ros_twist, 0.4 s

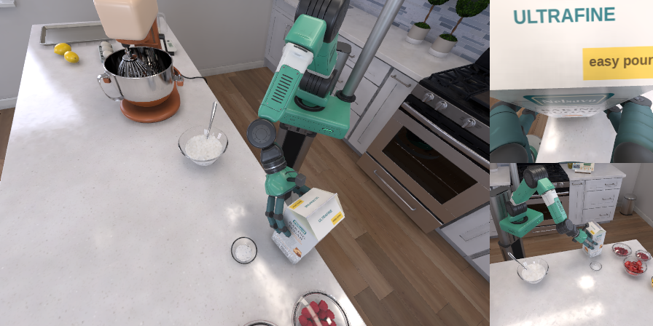R 637 41 112, 42 62 -67, 83 -56 0, 91, tips 18 -55 147, 18 52 147, -18 52 147, -18 -54 147. Camera 942 -56 652, -62 -14 -77, -32 94 9

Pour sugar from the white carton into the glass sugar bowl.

twist: {linear: {x: -0.005, y: -0.027, z: 0.114}, angular: {x: -0.04, y: -0.05, z: 0.00}}
gripper: {position: 0.076}
thumb: {thumb_x: 0.000, thumb_y: 0.000, thumb_z: 0.000}
index: {index_x: 0.000, index_y: 0.000, index_z: 0.000}
middle: {middle_x: 0.000, middle_y: 0.000, middle_z: 0.000}
ring: {ring_x: 0.000, ring_y: 0.000, ring_z: 0.000}
